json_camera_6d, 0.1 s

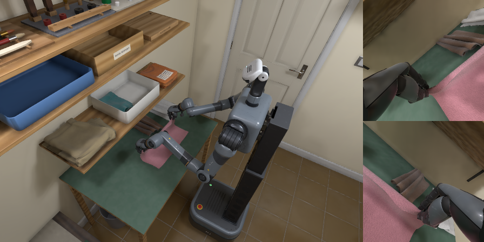R -75 -23 1770, -12 68 73, -90 -39 21, 0, tips 18 36 123, 24 52 125, 6 54 126, -13 48 121. L -255 193 1538, -12 68 73, 83 46 -30, 0, tips 16 -40 124, 24 -56 126, 6 -58 124, -13 -49 121. Base. Camera 1365, 7 -70 -71
{"right": {"position": [-0.075, -0.023, 1.770], "rotation": [-0.427, 0.627, -0.652, -0.896, -0.389, 0.213], "gripper": 0.000, "thumb": [0.018, 0.036, 0.123], "index": [0.024, 0.052, 0.125], "middle": [0.006, 0.054, 0.126], "ring": [-0.013, 0.048, 0.121]}, "left": {"position": [-0.255, 0.193, 1.538], "rotation": [0.541, -0.572, 0.617, 0.833, 0.465, -0.299], "gripper": 0.000, "thumb": [0.016, -0.040, 0.124], "index": [0.024, -0.056, 0.126], "middle": [0.006, -0.058, 0.124], "ring": [-0.013, -0.049, 0.121]}, "base": [0.000, 0.000, 0.000]}

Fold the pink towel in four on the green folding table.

{"right": {"position": [-0.056, -0.012, 1.771], "rotation": [-0.427, 0.626, -0.652, -0.896, -0.389, 0.213], "gripper": 0.000, "thumb": [0.021, 0.068, 0.108], "index": [0.022, 0.030, 0.115], "middle": [0.006, 0.041, 0.119], "ring": [-0.013, 0.048, 0.121]}, "left": {"position": [-0.237, 0.203, 1.538], "rotation": [0.536, -0.577, 0.617, 0.837, 0.461, -0.296], "gripper": 0.000, "thumb": [0.021, -0.074, 0.106], "index": [0.022, -0.029, 0.114], "middle": [0.006, -0.050, 0.120], "ring": [-0.013, -0.049, 0.121]}, "base": [0.000, 0.000, 0.000]}
